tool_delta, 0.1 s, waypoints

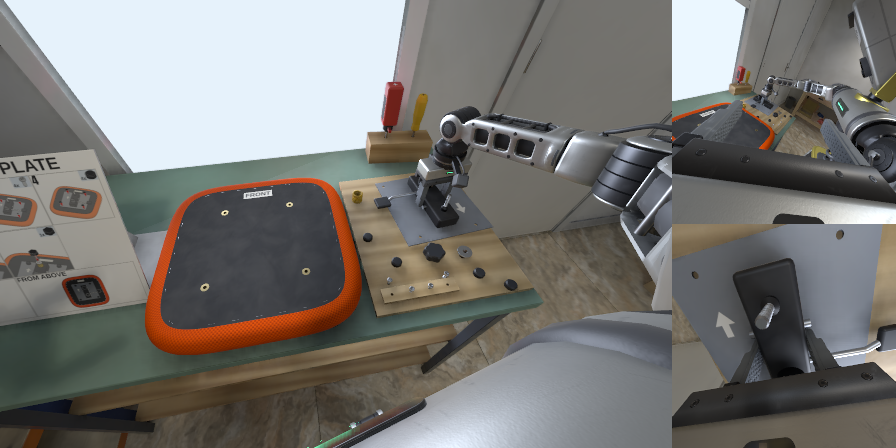R 251 483 491, 0 100 0, -97 0 -26, 56. L -346 98 42, 83 7 55, 55 -17 -82, 110. Base. Head -21 50. Camera 513, 0 77 64, 100 0 0

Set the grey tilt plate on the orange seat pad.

R500500483499500501490 B500500500 E501500
